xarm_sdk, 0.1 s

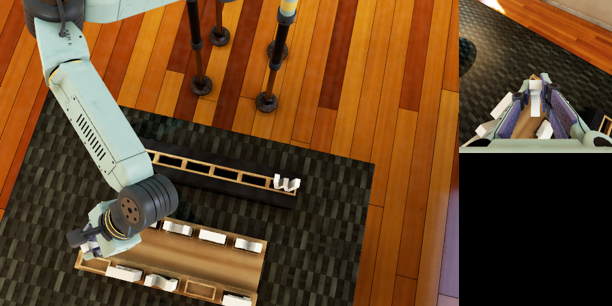R 842 -103 920, 41 -50 -76, -77 -63 0, 17. Base. Camera 784 156 1745, -23 -6 -97, -27 96 1
arm.set_servo_cartesian([841.5, -103.1, 919.7, -179.6, -40.3, -51.0])
arm.set_gripper_position(119)
base.move(0.0, 0.0, 0.0)

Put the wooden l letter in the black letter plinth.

arm.set_servo_cartesian([825.8, -87.8, 925.7, -179.9, -39.6, -41.4])
arm.set_gripper_position(1)
base.move(-0.3, 0.2, 0.0)
